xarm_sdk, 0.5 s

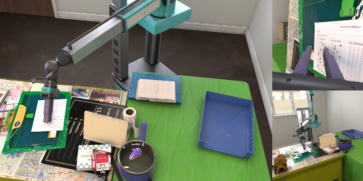R 323 -993 47, 53 -50 -68, -50 46 -73, 32. Camera 1257 -1191 1174, -53 44 -72, 62 79 2
arm.set_servo_cartesian([323.1, -993.2, 47.0, -132.8, -0.1, -133.2])
arm.set_gripper_position(211)

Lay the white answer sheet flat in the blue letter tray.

arm.set_servo_cartesian([264.0, -941.2, 44.9, -133.1, -0.1, -133.0])
arm.set_gripper_position(213)
